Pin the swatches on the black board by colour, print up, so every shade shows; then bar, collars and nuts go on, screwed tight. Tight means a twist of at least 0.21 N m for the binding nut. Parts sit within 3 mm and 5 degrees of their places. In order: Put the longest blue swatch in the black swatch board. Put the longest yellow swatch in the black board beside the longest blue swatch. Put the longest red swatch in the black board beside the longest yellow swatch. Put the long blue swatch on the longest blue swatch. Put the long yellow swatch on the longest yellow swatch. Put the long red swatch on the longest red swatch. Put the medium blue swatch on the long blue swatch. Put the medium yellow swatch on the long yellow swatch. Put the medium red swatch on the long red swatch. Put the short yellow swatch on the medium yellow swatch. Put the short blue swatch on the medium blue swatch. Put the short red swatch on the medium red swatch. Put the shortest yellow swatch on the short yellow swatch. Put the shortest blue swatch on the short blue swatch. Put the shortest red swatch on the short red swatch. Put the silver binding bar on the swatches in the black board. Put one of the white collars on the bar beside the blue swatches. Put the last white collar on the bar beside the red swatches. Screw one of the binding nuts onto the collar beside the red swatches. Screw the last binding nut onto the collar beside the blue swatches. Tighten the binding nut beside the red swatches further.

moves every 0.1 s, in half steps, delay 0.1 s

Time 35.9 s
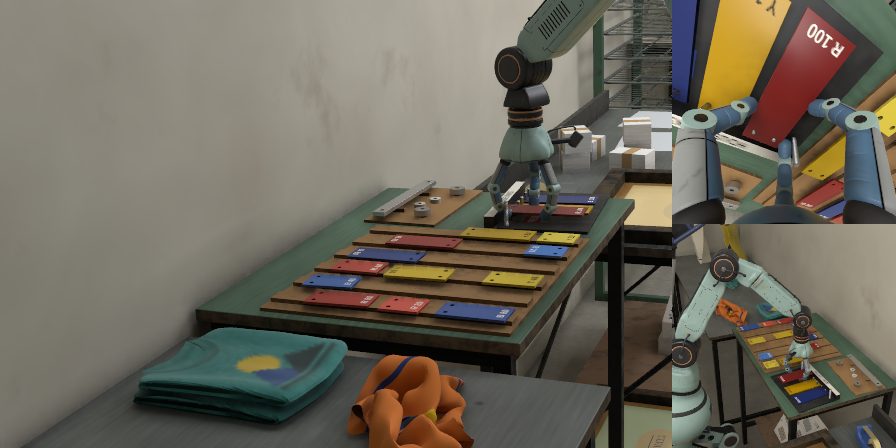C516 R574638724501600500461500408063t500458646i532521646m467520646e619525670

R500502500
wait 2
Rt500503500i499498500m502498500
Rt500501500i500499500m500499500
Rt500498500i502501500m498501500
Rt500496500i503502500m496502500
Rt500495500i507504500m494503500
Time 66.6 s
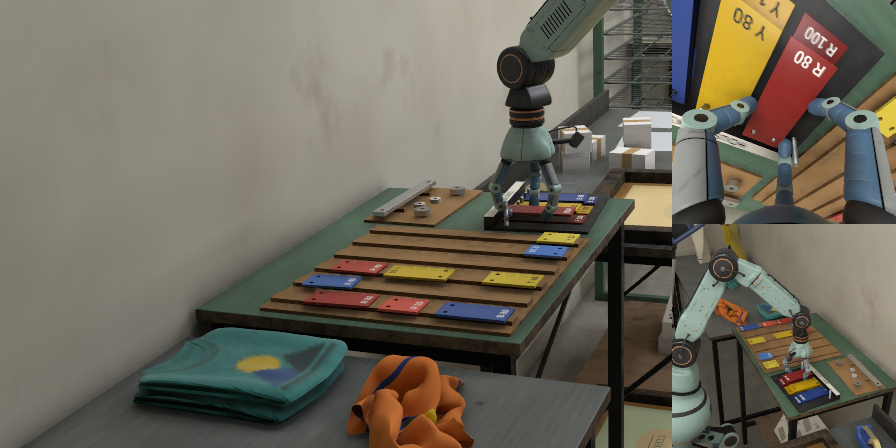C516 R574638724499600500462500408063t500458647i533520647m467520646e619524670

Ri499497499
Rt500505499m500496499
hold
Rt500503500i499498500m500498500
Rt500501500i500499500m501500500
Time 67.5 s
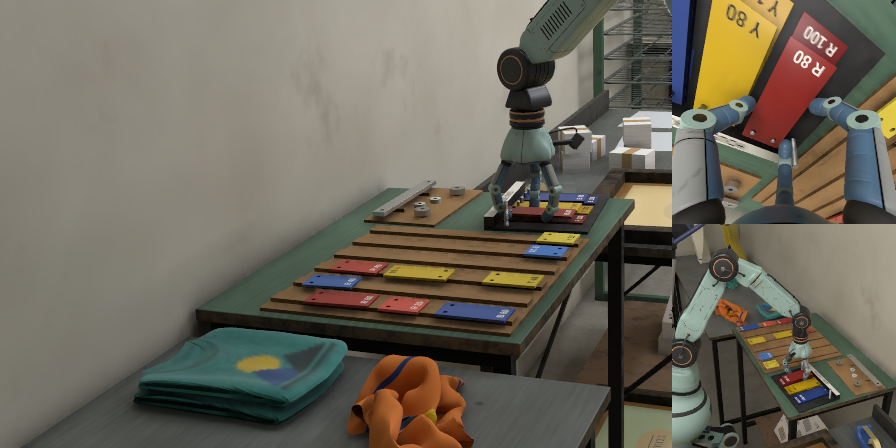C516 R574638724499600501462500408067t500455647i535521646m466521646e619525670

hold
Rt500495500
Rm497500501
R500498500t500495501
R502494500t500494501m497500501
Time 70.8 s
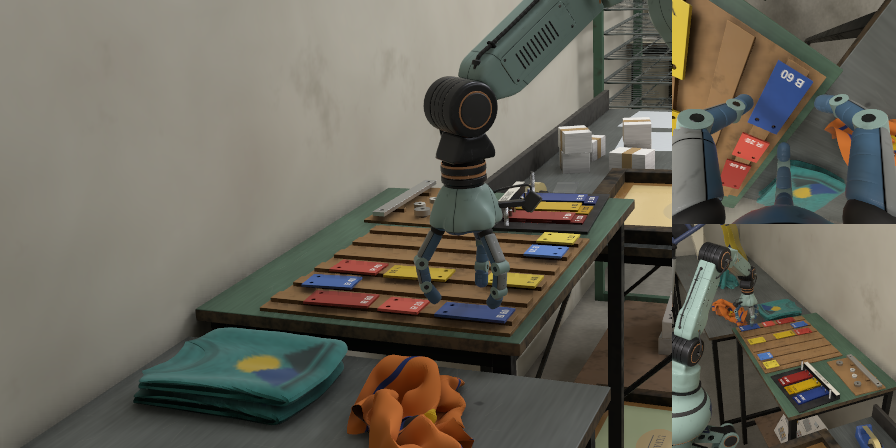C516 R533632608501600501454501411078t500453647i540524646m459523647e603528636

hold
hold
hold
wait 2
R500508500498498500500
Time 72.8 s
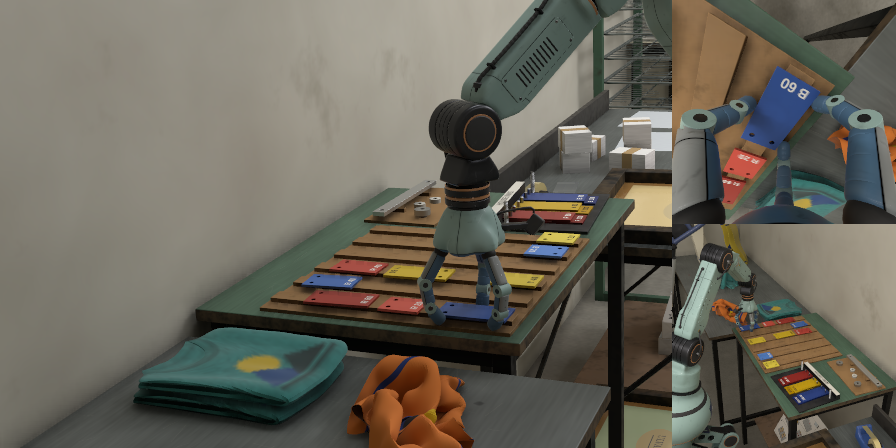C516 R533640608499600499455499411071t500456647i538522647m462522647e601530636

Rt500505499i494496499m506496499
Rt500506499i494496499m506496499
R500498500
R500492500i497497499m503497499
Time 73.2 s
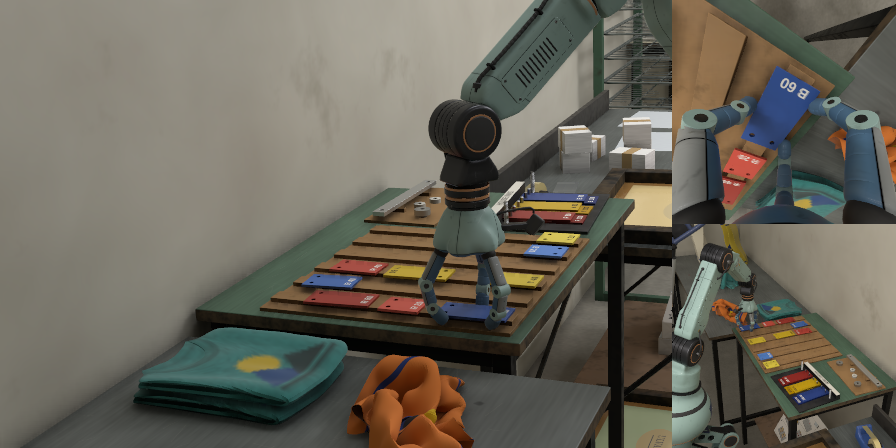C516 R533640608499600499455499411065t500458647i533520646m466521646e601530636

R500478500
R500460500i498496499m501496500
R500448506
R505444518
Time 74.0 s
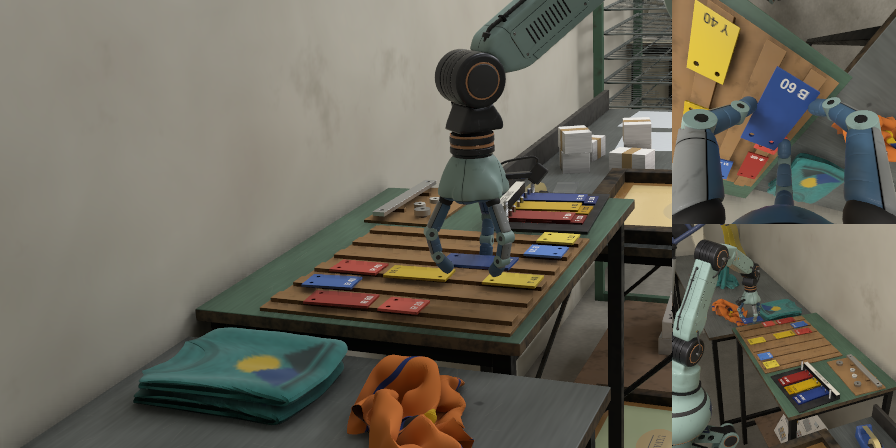C516 R538624619499600498456498410064t500458647i533520646m466520646e611524642

R543498616502498498500
R543500616
R543500614
R543500616502498498500i499496499m500496499
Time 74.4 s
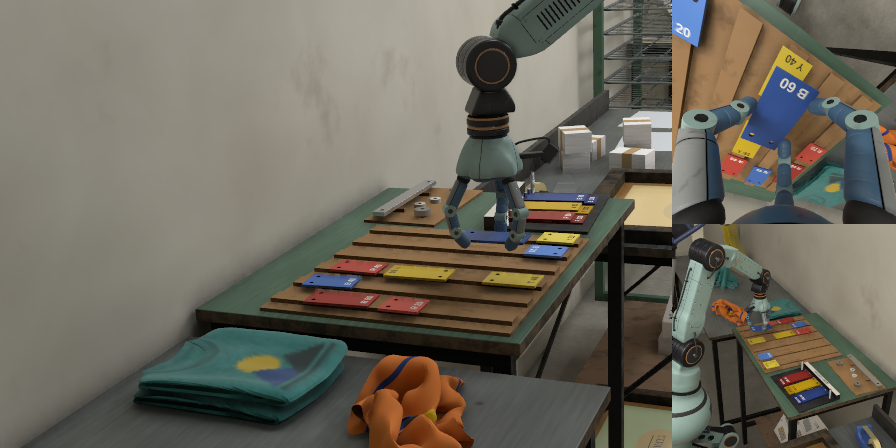C516 R547624644499600498457498410064t500458647i533520647m466520646e622519649

R543500618
R543500618
R545502614502498500500
R545502616
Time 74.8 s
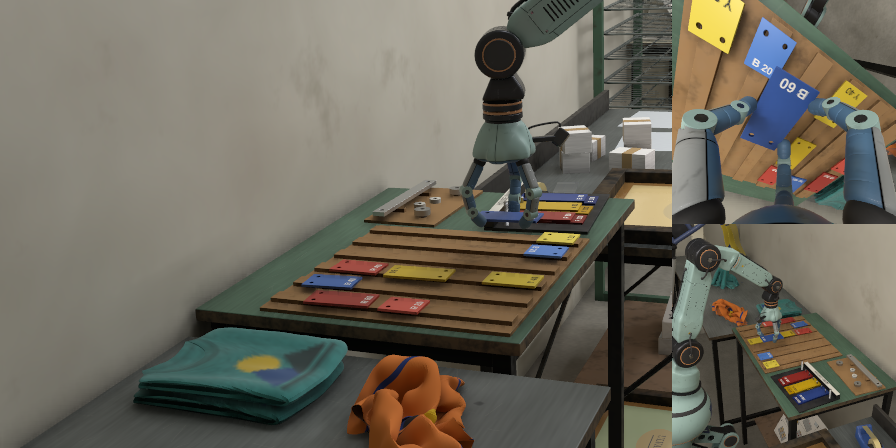C516 R556624670500600498458498409064t500458647i533520646m466520646e628517652

R543500616502498498500i496497499m504498500
R541500616
R541502616
R543502614502498500500
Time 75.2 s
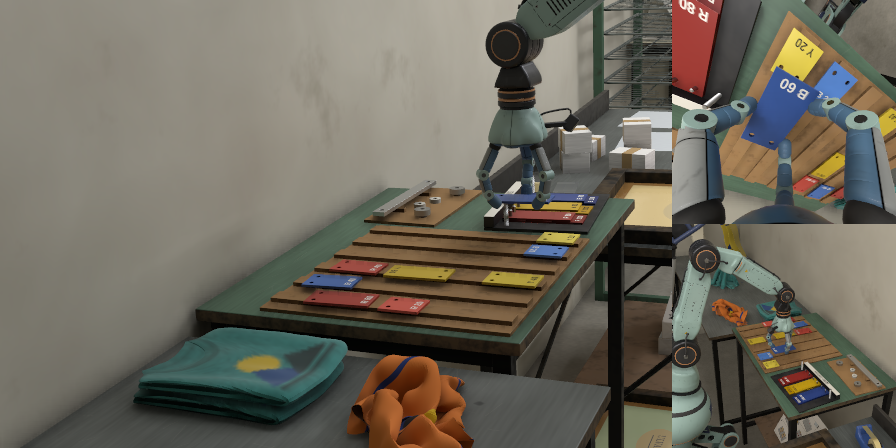C516 R566624695500600498459498409063t500458647i532520646m467521646e629517654

R543500618i498497499m501496499
R543500618502498498500
R543502618t500505499i499497500
R543504618t500506499
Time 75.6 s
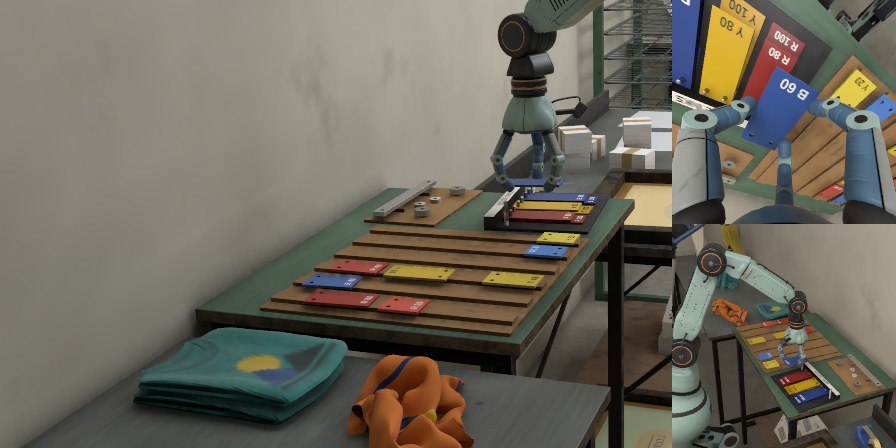C516 R576624720500600498460498408063t500458647i532520646m467520646e626520662

R543510616502498500500i498496500
R540518610
R531528592
R524538567
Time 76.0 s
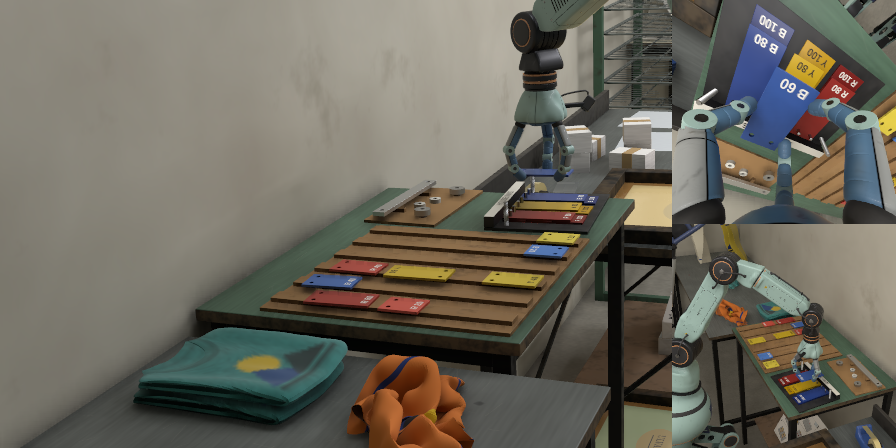C516 R585626745500600498461498408063t500458647i532520646m467520646e622525675

R514538539
R505530516
R500520504
R500510500
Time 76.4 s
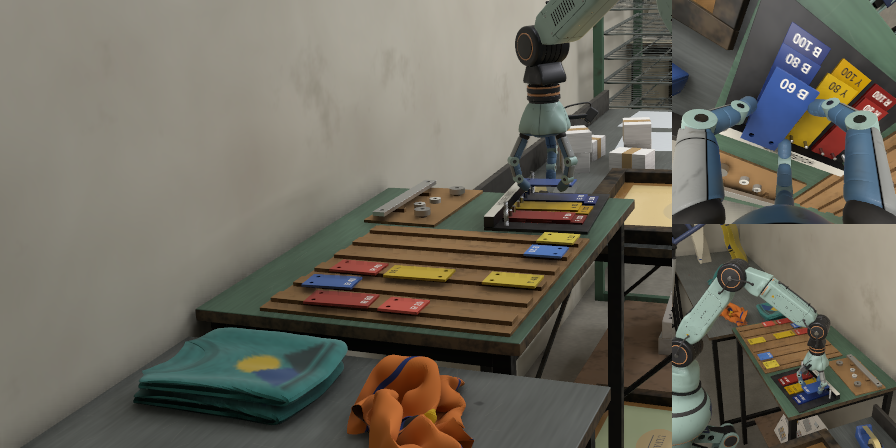C516 R587633752500600499461499408063t500458647i532520646m467520646e620530683

R500502500502498500500t500505499i500496500m500497500
R500500500
hold
Rt500506499i498496499m501496499
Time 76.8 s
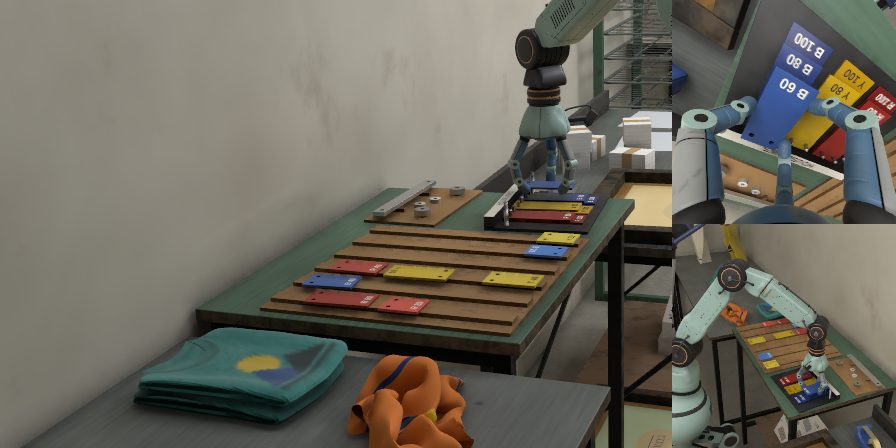C516 R587634752500600500462500407064t500458647i533520647m467520646e620530683

hold
hold
R500502500500502498500
R500506500
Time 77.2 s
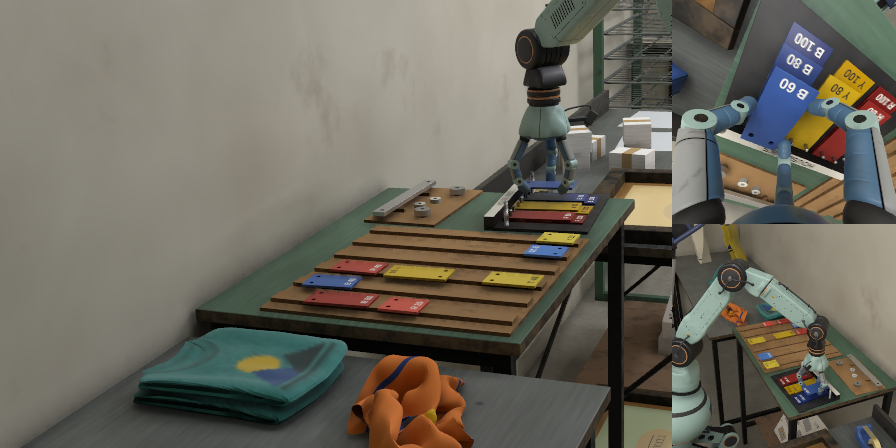C516 R587634752500600500462500408063t500458647i532520646m467520646e620530683

R500508500
R500510500
R500508500
R500506500
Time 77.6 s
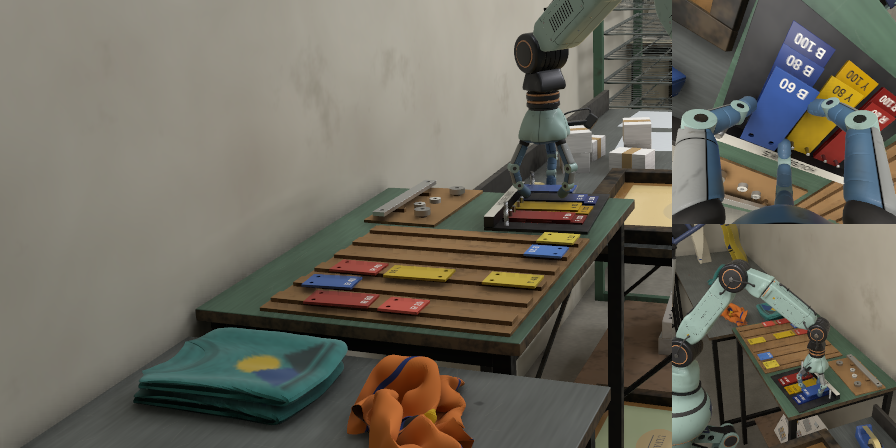C516 R588636752501600499461500408063t500458647i532519646m467520646e619531684

R500506500
R500508500
R500506500
hold
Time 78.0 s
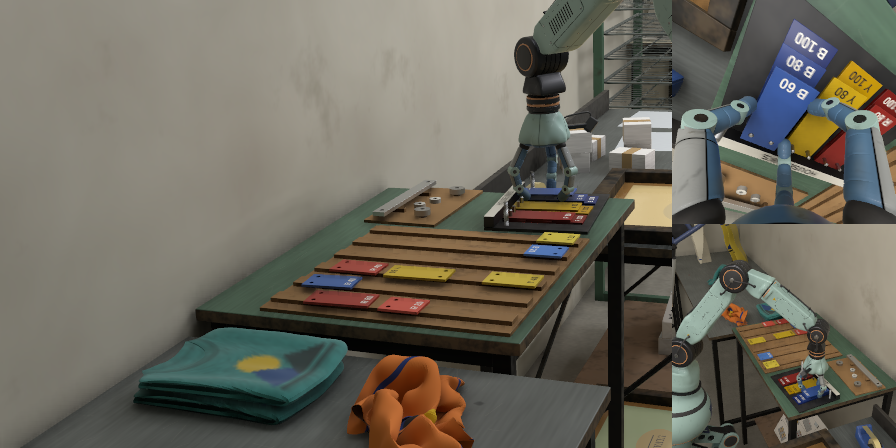C516 R588638752501600499461500408063t500458647i532519646m467520646e619532685

hold
R500502500t500503500i500498500m500498500
Rt500501500i500500501m501500500
Rt500498500i502501500m498501500
Rt500496500i504502500m496502500
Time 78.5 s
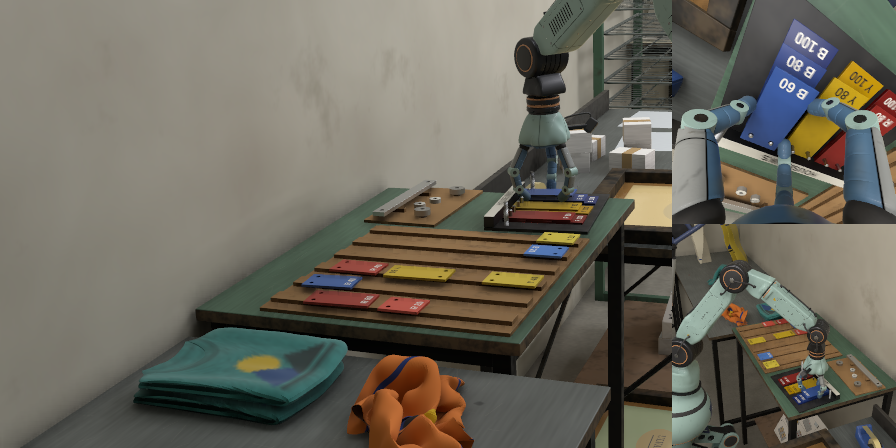C516 R587638752501600499461500408064t500457647i532520646m467520646e619532685

Rt500495500i508504500m493503500
Ri509504500m492504500
Rt500500499i509504501m493504501
Ri507503500m494504501
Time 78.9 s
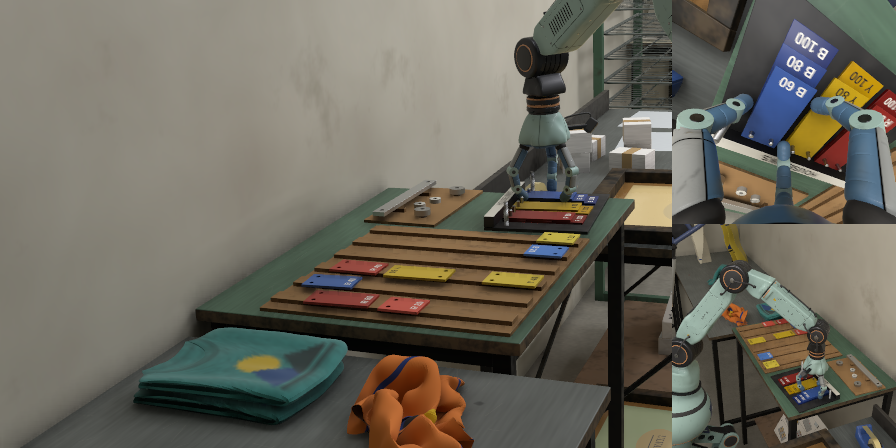C516 R588638752501600499461500408074t500452647i538522646m462521646e619532685

Rt500501500m495504501
R500498498i503501500m496505501
R500494498m496505501
R500490498i498499501m497506501
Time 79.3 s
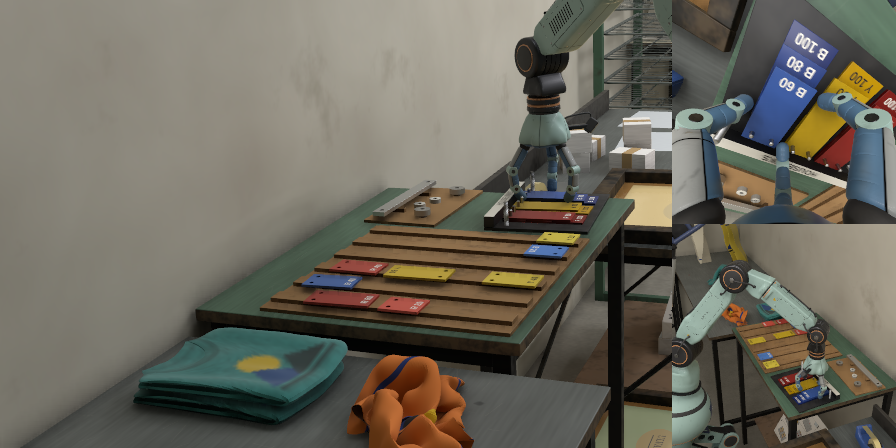C516 R588638752501600499461500408080t500453647i544525646m459521646e619531685

R500478498500500500500i497498500m498505500
R500460500i497498500m502499500
R494450494500508500500i498499500m503497500
R485452483500520500500m503497500
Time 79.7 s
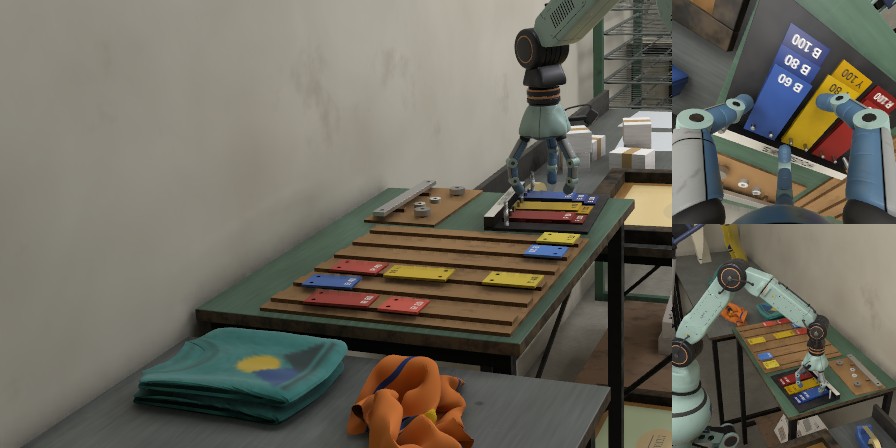C516 R588632752501600500461500408081t500453647i542524647m456526647e620530683

R470462460500540500500i499500500
R452480435500564500500
R439492415500582498500
R432496406500594498500
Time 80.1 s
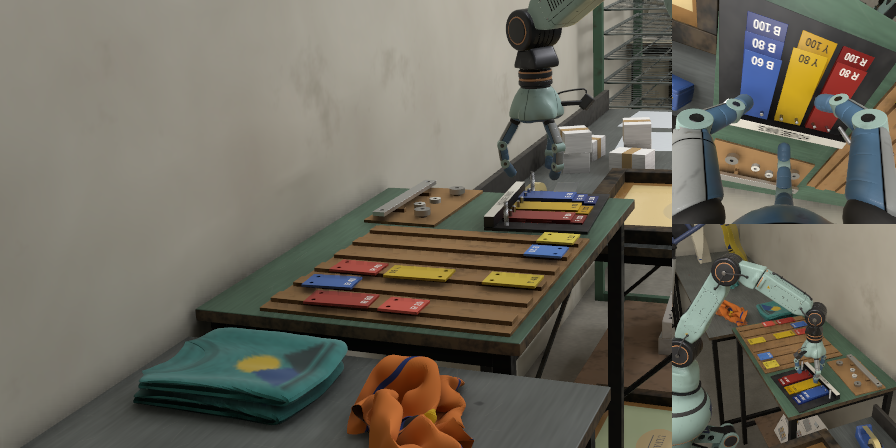C516 R583625745501600500441500419078t500453647i541524647m459524647e621526675

R430500402500598500500
R428502402500598502500
R428500402500600500500
R428500402500598500500
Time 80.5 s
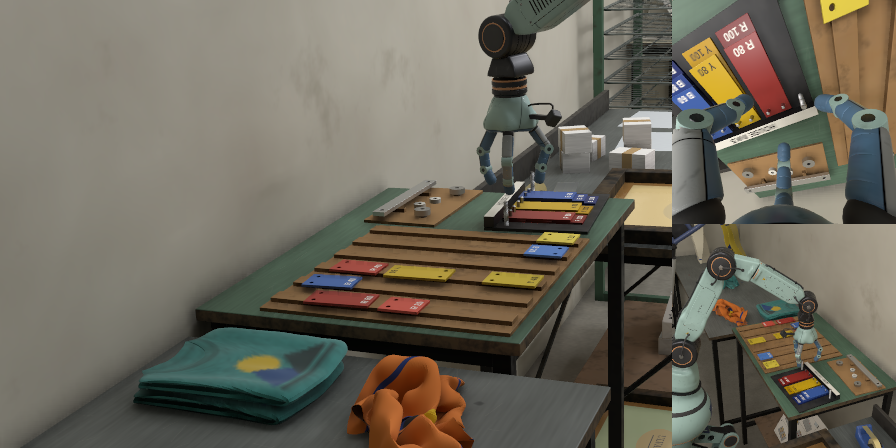C516 R566624722500600500401500487078t500453647i541524647m459524647e620523666

R428500402500598502500
R428500400500600502500
R430500402498598500500
R428500400498598500500
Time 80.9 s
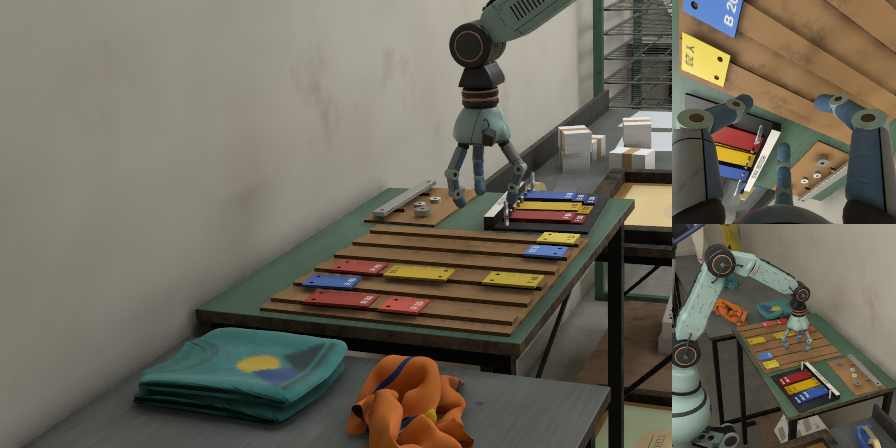C516 R550624700500600501419500558078t500453647i541524647m459524647e617523661

R426502400500600502500
R426502400500600502500
R428506402500598500500
R433514408500592500500
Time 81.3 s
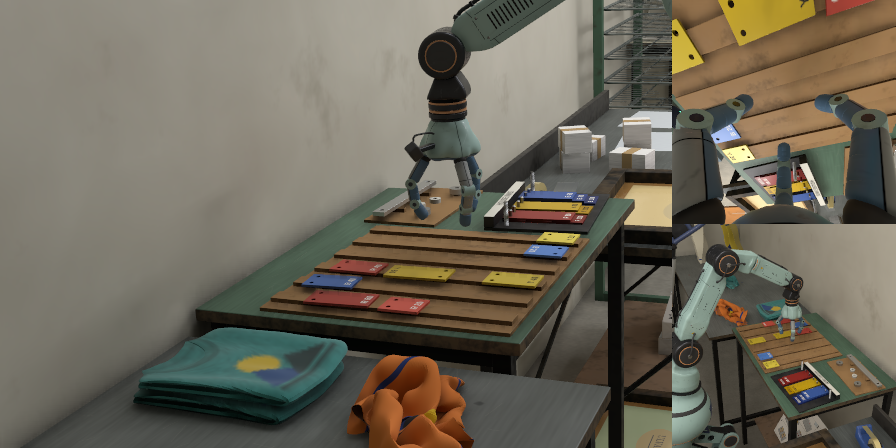C516 R534624678500600501481499598078t500453647i541524647m459524647e610525657

R441524421500578502500
R459534444498556502500
R476534469498534502500
R489528487
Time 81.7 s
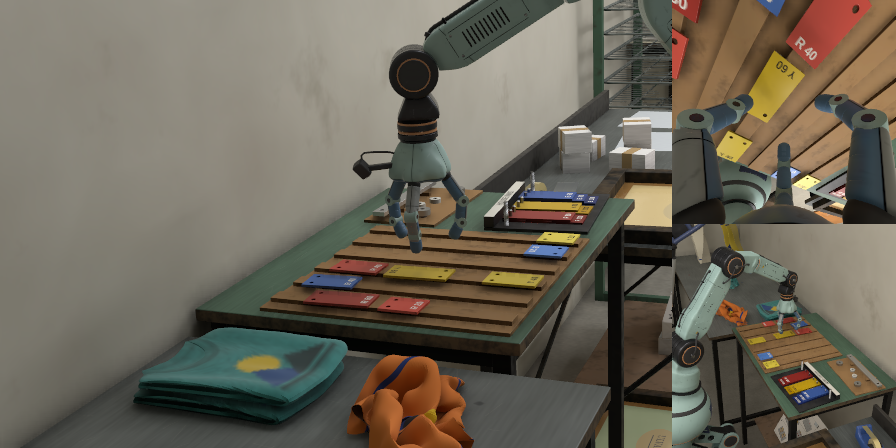C516 R522629661501600500537499593078t500453647i541524647m459524647e600531653

R498518496
R500508500500500500500
hold
hold
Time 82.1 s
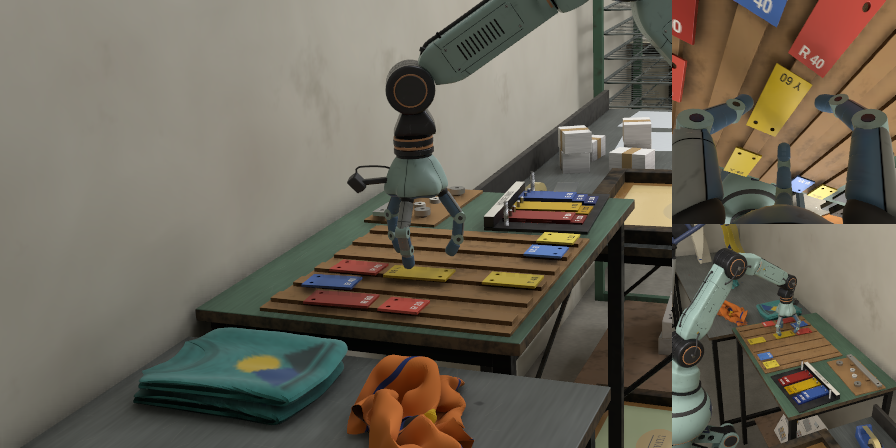C516 R521633660500600500543500590078t500453647i541524647m459524647e598532653

hold
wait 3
R500508500498500500500
R502516498
R502524500
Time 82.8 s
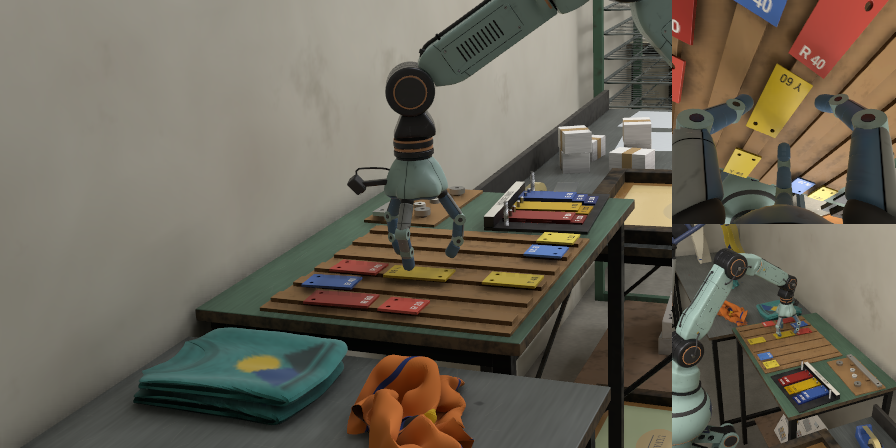C516 R521634660500600499543500590078t500453647i541524647m459524647e598533653

R502526500
R500524500
R500516500
R500508500
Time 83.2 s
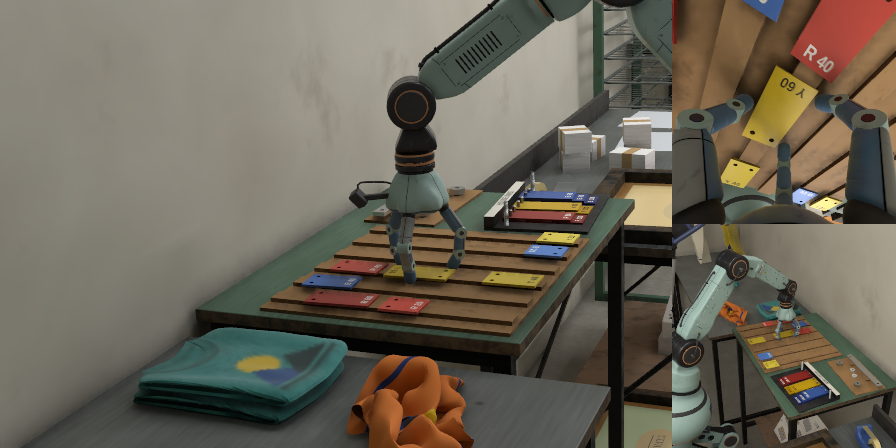C516 R521639659500600499543500590078t500453647i541524647m459524647e596534653

hold
hold
Rt500505500i496498500m504497500
hold
Rt500505500i496497500m504498500
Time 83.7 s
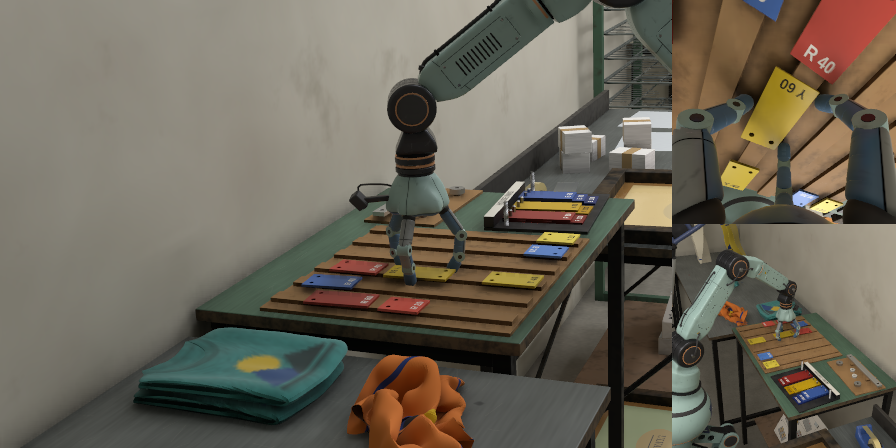C516 R521640659500600500543500590077t500454647i540523647m460523647e596534653

Rt500504500i496497500m504498500
Rt500504499i496498499m505497499
Rt500505499i495497499m506496498
Rt500506499i494496499m506496498
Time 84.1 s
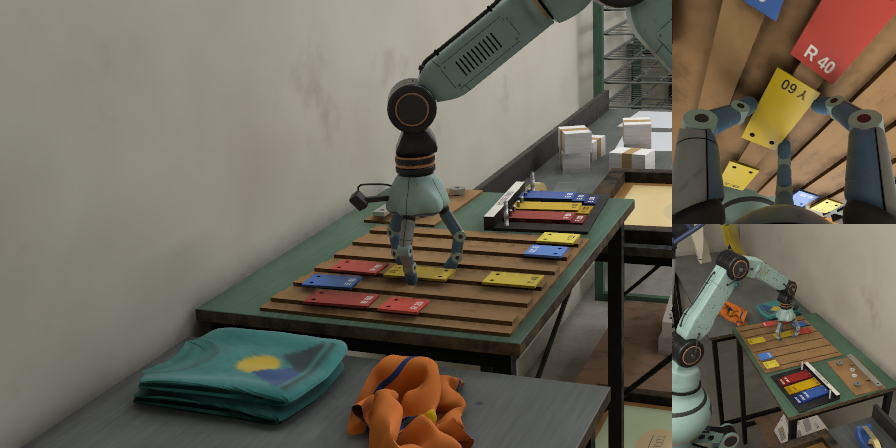C516 R521640659500600500543500590067t500458647i536522646m465521647e596534653

Rt500506499
Ri497496500m502497500
Rm502496500
hold
R500498500
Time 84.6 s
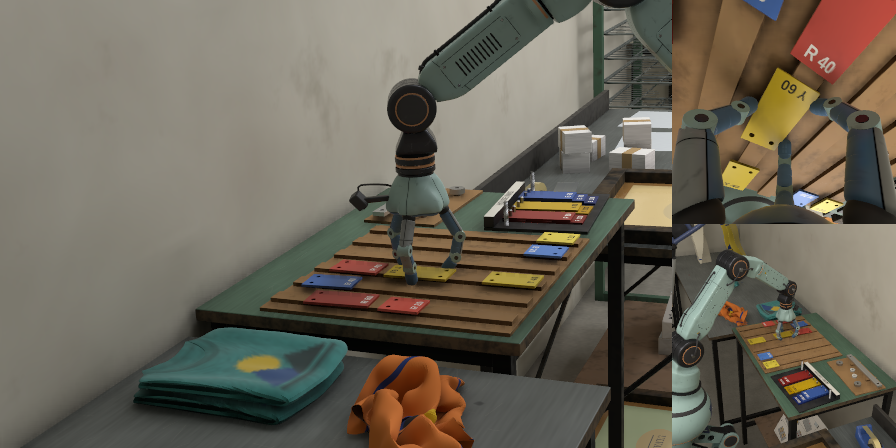C516 R521640659500600499543500590064t500458647i534521646m467520646e596534653

R500492500i498495499
R500476500
R500456500
R504444506500492500500
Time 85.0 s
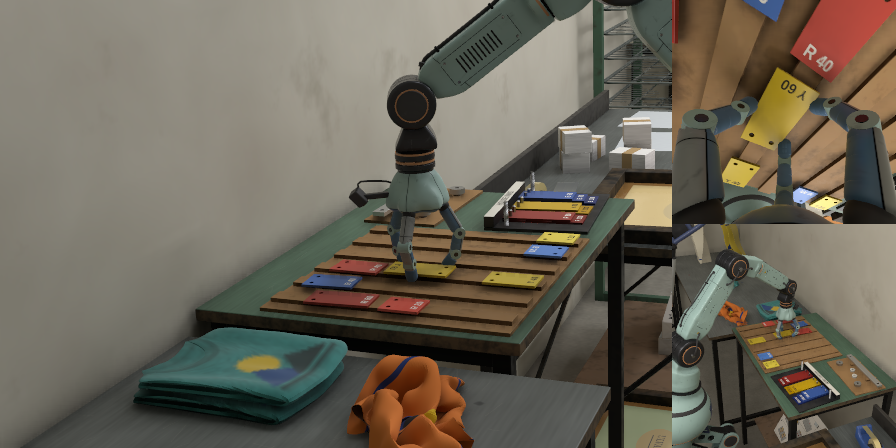C516 R521638659500600499543500590064t500458647i534520646m467520646e597534653

R513442517500480500500i499495500m501496500
R528454538500456500500
R548470563498428500500
R563484581498408502500
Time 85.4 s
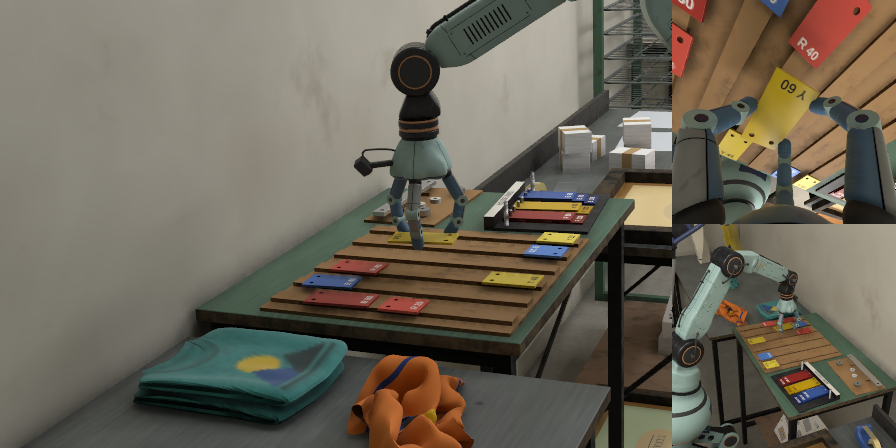C516 R524626664500600500526500596065t500458647i535520647m467520647e603529654

R569494590498394502500
R571500592500390500500
R572500596500388500500
R574500596498388502500
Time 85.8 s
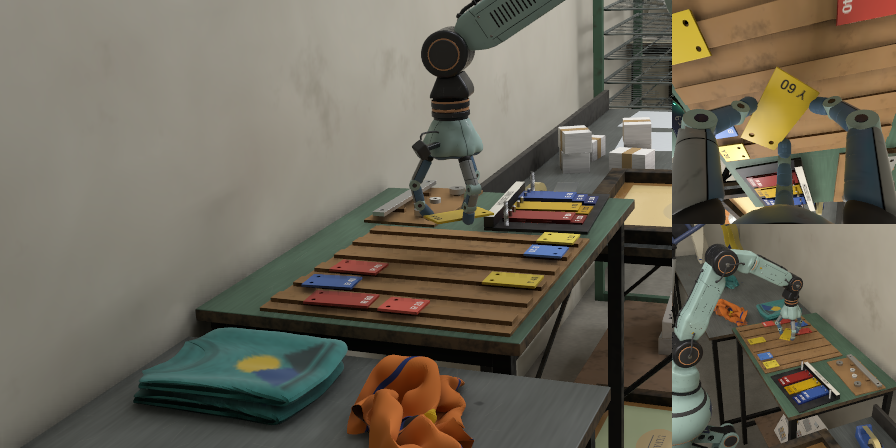C516 R539624683499600498452501588065t500458647i535520647m467520647e613524658

R574502594498388502500
R572500594500388500500
R572500594500390500500
R572500594498390500500
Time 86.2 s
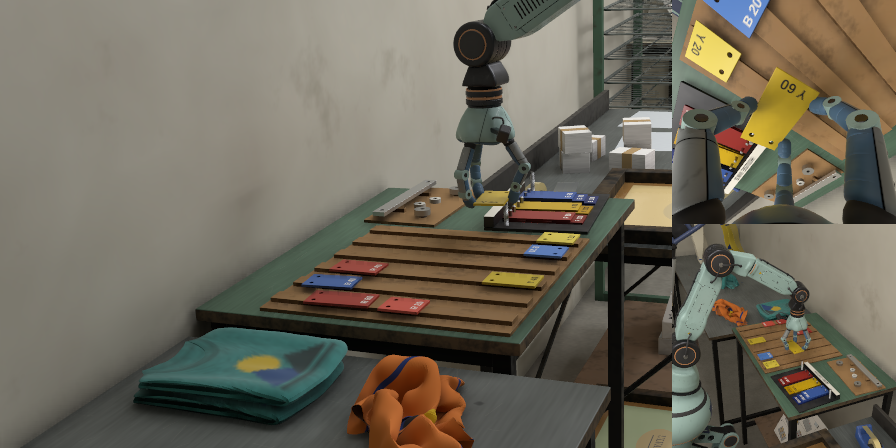C516 R555624703499600497403500523065t500458647i535520647m467520647e619522662

R574502596500388498500
R569506592500392498500
R569514590500394500500
R559524579500408500500
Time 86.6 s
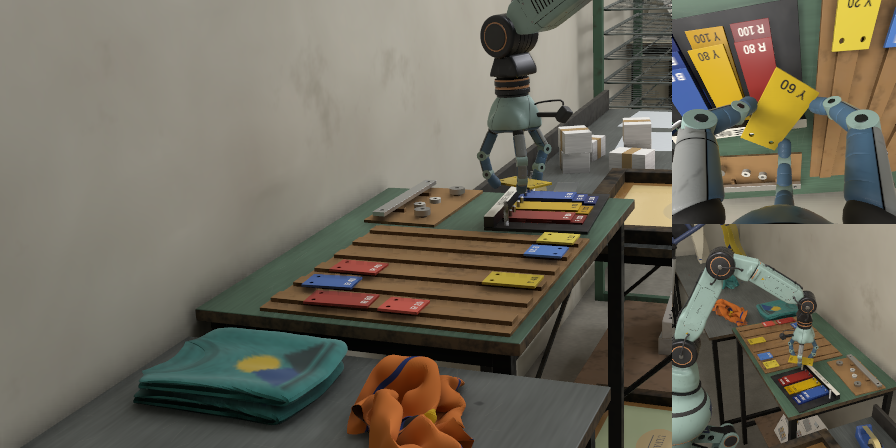C516 R571624724502600496418499442064t500458647i535520647m467520647e621523668

R546536559500430498500
R526538535502458498500
R511532515502480500500
R504520504
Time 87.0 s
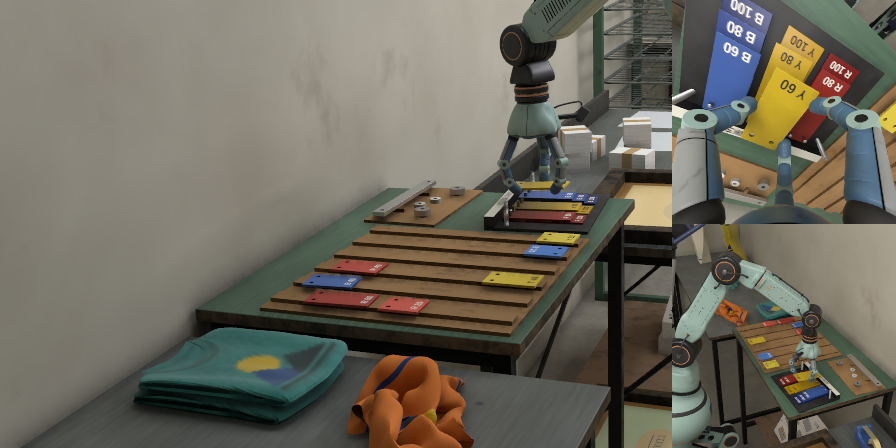C516 R581631737504600497459499409064t500458647i535520647m467520647e620526675

R500510500
hold
hold
R500500500
